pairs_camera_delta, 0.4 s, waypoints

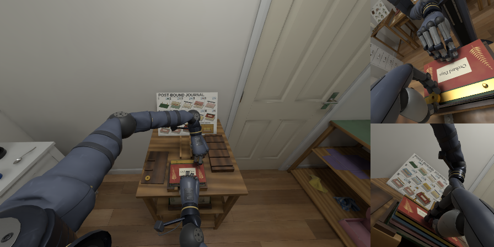R -2 254 569, -2 8 100, -2 -100 8, 0, tips 12 49 121, 21 50 125, 3 53 127, -13 46 121, -28 49 109. L 54 187 637, 0 78 62, -30 -59 75, 14, tips 10 -31 123, 26 -56 124, 10 -65 125, -10 -43 56, -22 -42 51. Base. Camera 631, 0 -78 -63

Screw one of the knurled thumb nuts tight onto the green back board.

R: position x=+1 y=+2 z=+2 rotation rx=-0.4 ry=-0.1 rz=+0.1 thumb thumb_x=+3 thumb_y=-1 thumb_z=+0 index index_x=+0 index_y=-6 index_z=-2 middle middle_x=+1 middle_y=-6 middle_z=-3 ring ring_x=+0 ring_y=+0 ring_z=+0 little little_x=+0 little_y=+0 little_z=+0 | L: position x=+6 y=-1 z=+0 rotation rx=+0.4 ry=+0.1 rz=+0.0 grip=+4 thumb thumb_x=-1 thumb_y=+3 thumb_z=+0 index index_x=-1 index_y=-3 index_z=+0 middle middle_x=+1 middle_y=-2 middle_z=+0 ring ring_x=-1 ring_y=+0 ring_z=+0 little little_x=+1 little_y=+1 little_z=+1 | base forward=+0 left=+0 turn_left=+0.0
